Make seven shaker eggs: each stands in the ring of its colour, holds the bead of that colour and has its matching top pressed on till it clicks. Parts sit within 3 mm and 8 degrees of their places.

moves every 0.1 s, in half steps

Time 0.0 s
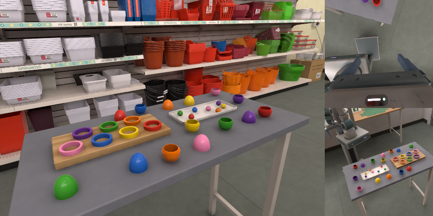C521 R634502379500600501565500576110e651417296

hold
B505500504
B517500516
B532501532
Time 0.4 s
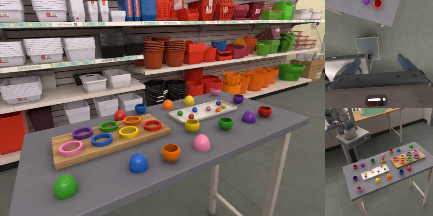C521 R629502381499600501563500577110e649417298

R494502504 B546502546
B554503552
B556503553
B552502548
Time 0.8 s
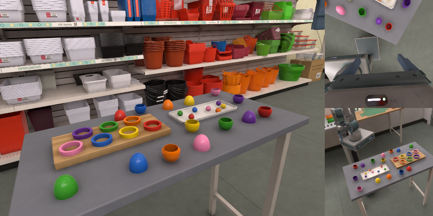C521 R601502390499600501552500585110e631417312

B542502538
B528501526
B512500511
hold
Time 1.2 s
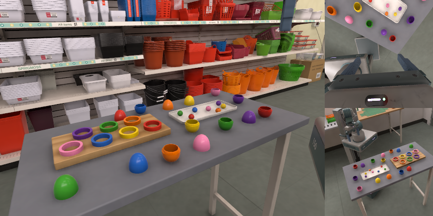C521 R582502394500600501545500589110e618417318

hold
hold
hold
hold
hold
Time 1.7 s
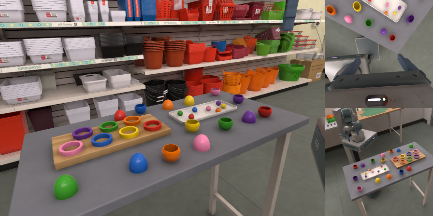C521 R583502394499600501545500589110e619417318

R502514506500500500460
R503530512500500500460
R506556525500500500460
R509576535
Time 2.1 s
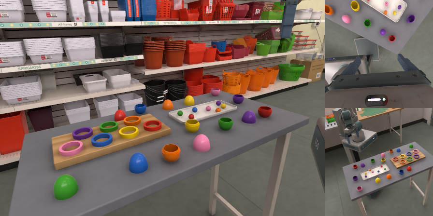C521 R584509397499600500545500589110e613416321

R511590539
R513594541
R513594541502500498479
R515594541
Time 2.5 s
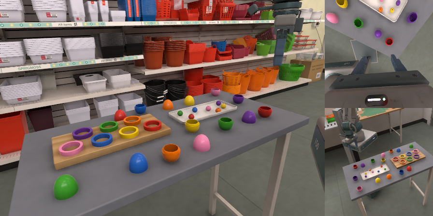C521 R586528405500600500545500589062e587417335

R515596541500502500500
R515596539
R513594537
R512588533
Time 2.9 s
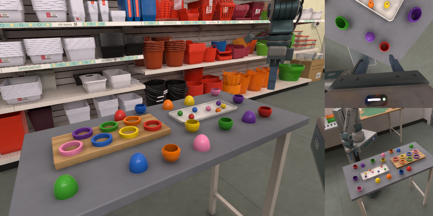C521 R589546413500600500546500589060e573427355

R508574529
R506558523
R503538514e489526535
R501524508e490518521
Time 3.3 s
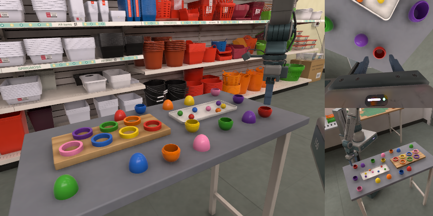C521 R591562419500600500546500589060e570435368

R500510504e495508510
Re500500502
hold
hold
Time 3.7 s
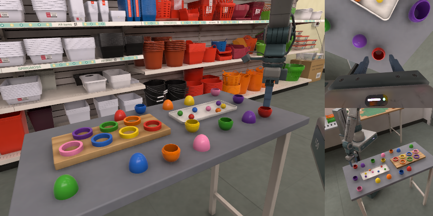C521 R591563419500600500546500589060e569436369

R500512500
R500526500
R498534500
R500532500
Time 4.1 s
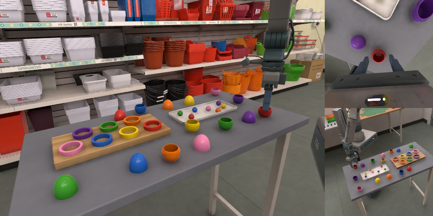C521 R591568419500600500546500589060e569438372

R500522500
R500514500
hold
R500502500
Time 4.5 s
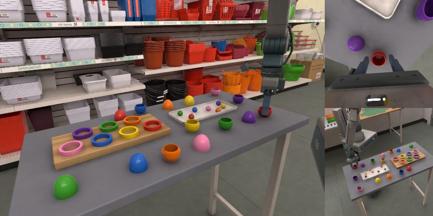C521 R591571419500600500546500589060e570440375

hold
hold
R500500500500500498482
hold
hold
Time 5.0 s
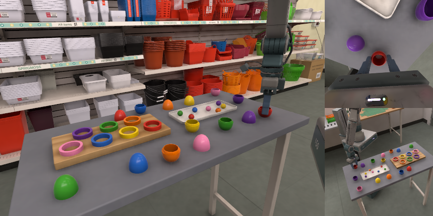C521 R591571419501600500546499589045e569440375

hold
R500498500
R498484500
R496466500
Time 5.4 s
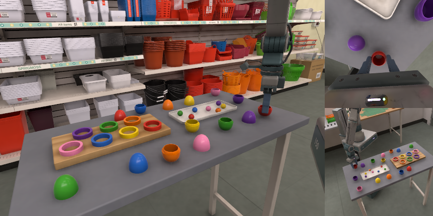C521 R591570419501600500546500589044e569439374

R484446495
R467436492
R437448483
R413468478
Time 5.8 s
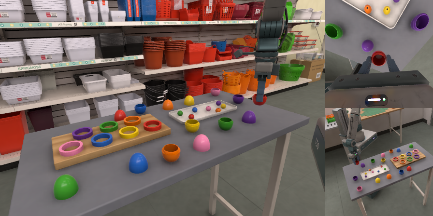C521 R581558417500600500546499589044e567433363

R400486475
R396496472
R394500472e455506459
R394500472e455508461
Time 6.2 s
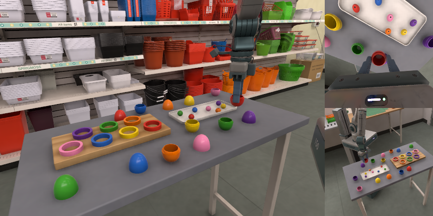C521 R559557411501600500546500589044e558433353

R394500472e457510461
R396500472e459512463
R396502472e458514465
R396500472e460516467
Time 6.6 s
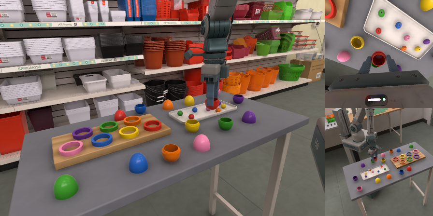C521 R536557405501600500546500589044e548435345

R396502472e460518467
R394500472e460522467
R394500472e460524469
R396500472502500502500e460526471
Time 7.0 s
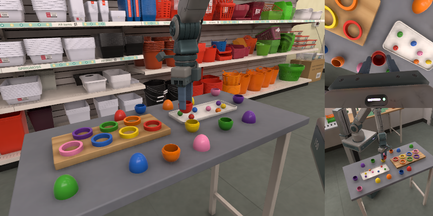C521 R513557399501600500546500589044e539440338

R398504472
R402506473
R417508478
R435510483
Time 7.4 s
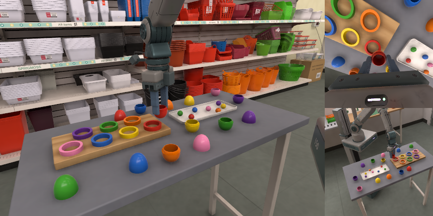C521 R494558394500600501546499589044e532447333

R457512489
R474512494
hold
hold
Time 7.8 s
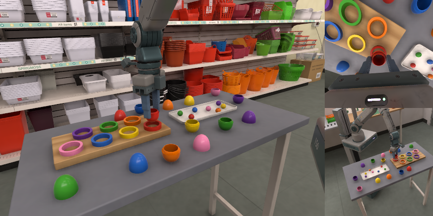C521 R489560393500600500546500589044e528450333

hold
R500500500
R500502500
R500512500500498500500
R502522498
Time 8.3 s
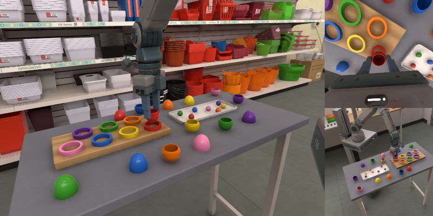C521 R489560393500600501546500589044e528450333

R500524498
R500520498500500502500
R500516500
R502510500
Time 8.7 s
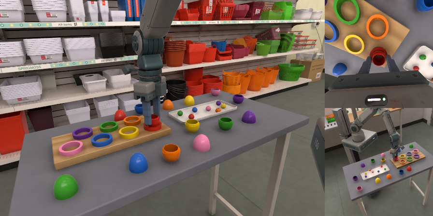C521 R490565392499600500545500589044e527452334

R500504500
hold
hold
R500502500500500500516
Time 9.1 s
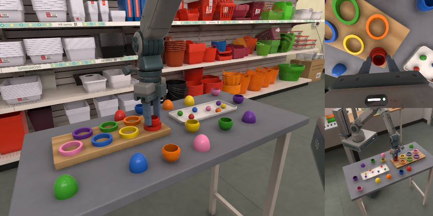C521 R489566392499600500545500589046e527452334

hold
hold
hold
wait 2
R500484500
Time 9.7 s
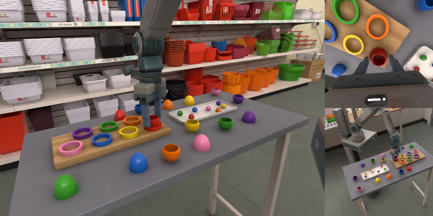C521 R489566392499600500545500589060e527452334

R502468500
R516458501e517476487
R536456503e525468488
R564466505
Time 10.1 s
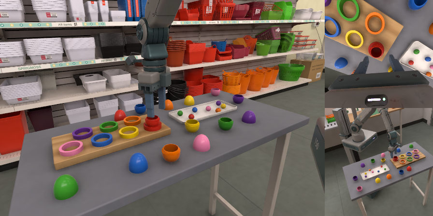C521 R495557393499600501545500589060e531447332

R588482506
R600500507
R594514507498500498500
R576526506
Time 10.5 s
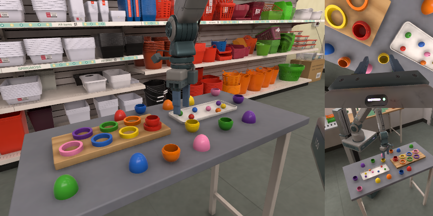C521 R514558394499600500545500589060e539439335

R556530504
R534526502
R520516501
R508508499
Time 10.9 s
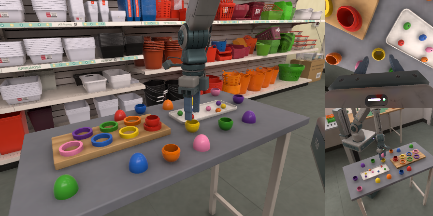C521 R521563394500600500545500589060e541439339

hold
R500500500
hold
R500502502
R500514500
R498528500e485516507
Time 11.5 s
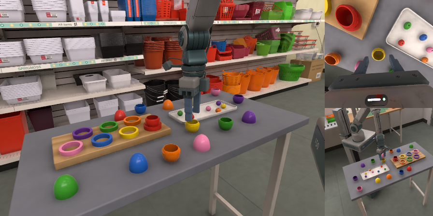C521 R521564394500600500545500589060e540440340

R498534500e481520509
R498532500
R500524500
R500516500
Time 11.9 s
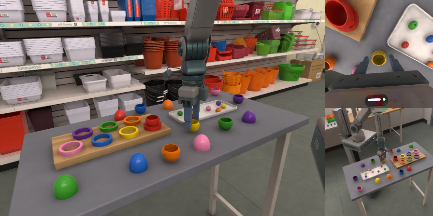C521 R521571394500600500545500589060e537444342

hold
hold
hold
R500500500500500500481
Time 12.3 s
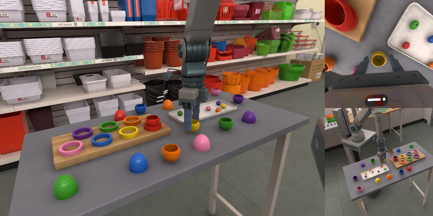C521 R521572394500600500545500589060e537444342

hold
hold
hold
R500492500
R500476500
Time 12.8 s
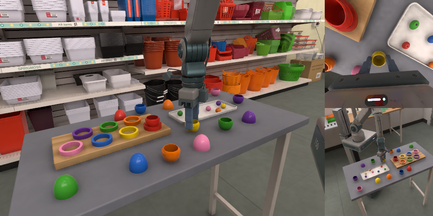C521 R521571394500600500545500589043e537444342

R496450498
R488426497
R469424492
R447442486
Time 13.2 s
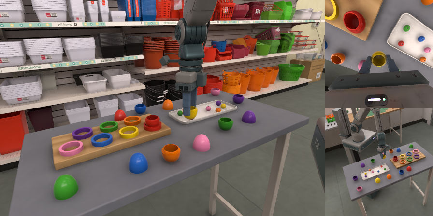C521 R518558394500600500545500589043e542438336

R425466480
R407486477e466524469
R398498474e456536471
R394502472
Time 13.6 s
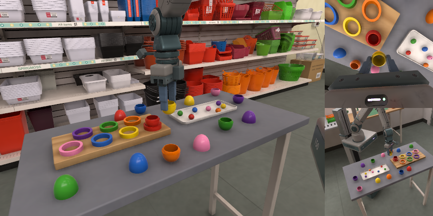C521 R499553389500600500545500589043e536442329

R396504472
R398506474
R409514477
R431524481
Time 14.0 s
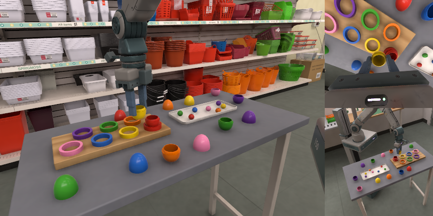C521 R478555383500600500545500589043e527451326

R457530489
R478526496
R494516500
R500506500
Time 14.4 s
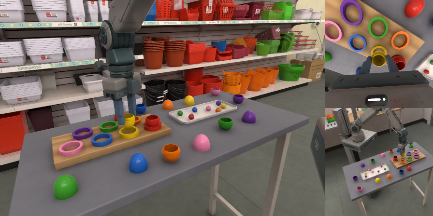C521 R472560382500600500545500589043e523456327

hold
hold
R502512500
R502524500
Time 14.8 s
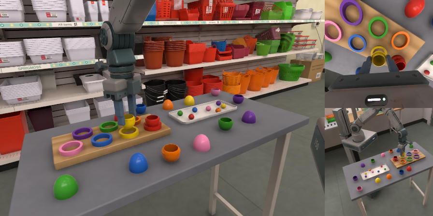C521 R472561382500600500545500589043e523456327

R500528500
R500522502
R500514500
R500508500
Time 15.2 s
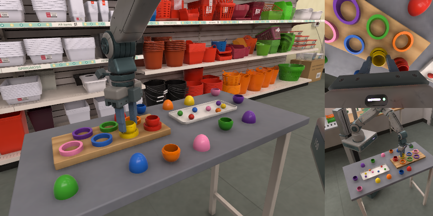C521 R472566382500600500545500589043e522459328

R500504500
hold
hold
R500502502500500500517
hold
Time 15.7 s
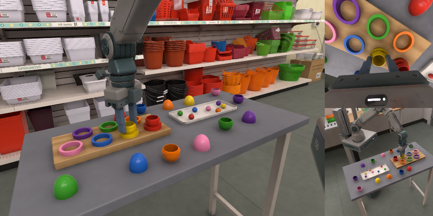C521 R472566382500600500545501589047e521459328

hold
hold
hold
hold
R502486500e501496492
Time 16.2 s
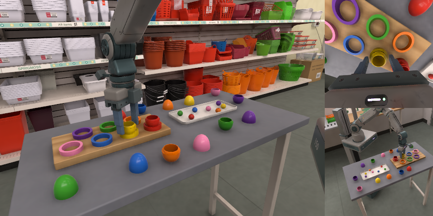C521 R472566382500600500545500589060e521459328

R502472498
R511460491
R524458480
R545466463
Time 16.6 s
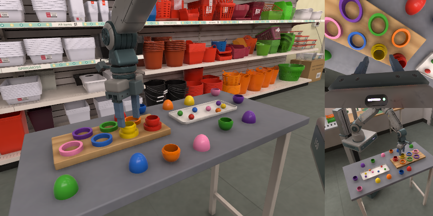C521 R474559380500600500545501589060e525454325

R564478447
R575490437
R577500437500500500500
R572512441e541462467
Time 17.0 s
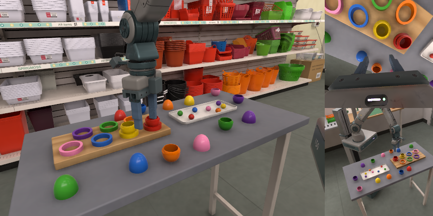C521 R487556369499600500545501589060e535442318

R566520445e530472470
R555524456
R540526469
R526522480
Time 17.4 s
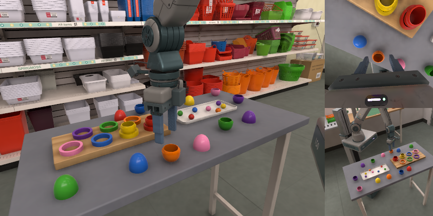C521 R501561358499600500545501589060e540438314

R515514487
R508506495
R502502500
hold
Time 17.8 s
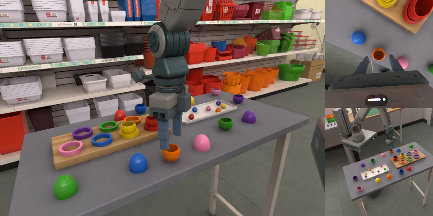C521 R503563356499600500545501589060e540437314

hold
R500514500
R500528500
R500534500
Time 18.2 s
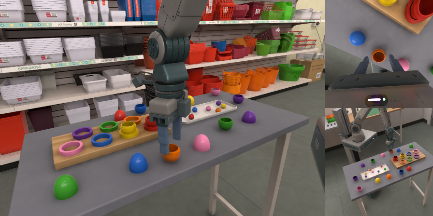C521 R503567356500600500545501589060e538439315

R500530500
R500524500
R500516500
hold
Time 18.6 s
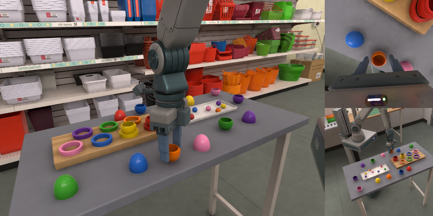C521 R503572356500600500545501589060e535442316

hold
hold
hold
R500500502500500500481
hold
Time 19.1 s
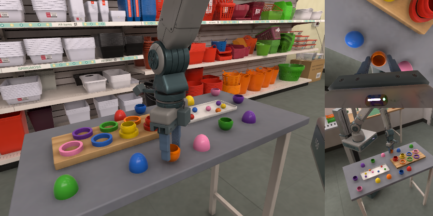C521 R503572357499600500545501589045e535442317

R500500500
hold
R500498500
R500484500
R498464502
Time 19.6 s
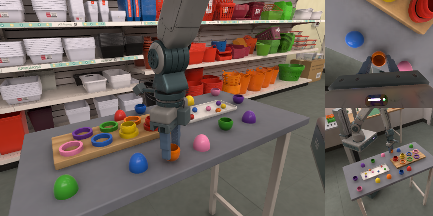C521 R503571357500600500545501589044e536441316

R493438512
R484422525e533474484
R469430546
R453452567
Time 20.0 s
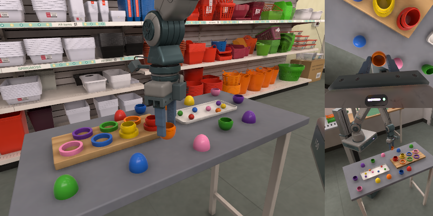C521 R499556362499600500545501589044e541437314

R442478584
R439494590
R439500592
R439502592e452554553
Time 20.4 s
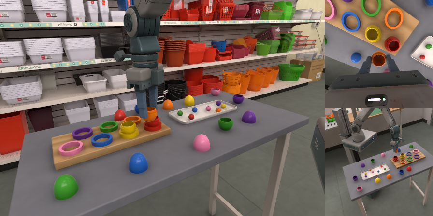C521 R487553380500600500545500589044e532445324

R439508590e454560555
R442514582e458564557
R453522569
R464526554
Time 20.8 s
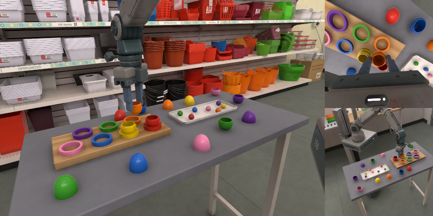C521 R476555396500600499545500589044e523458336

R478524532
R489520517
R496510506
hold
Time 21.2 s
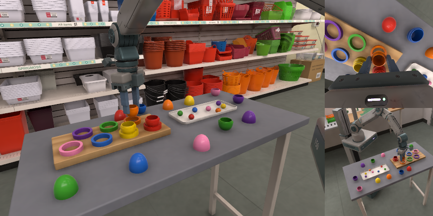C521 R472560403500600500545500589044e521463340

hold
R500500500
R500502500
R500512500
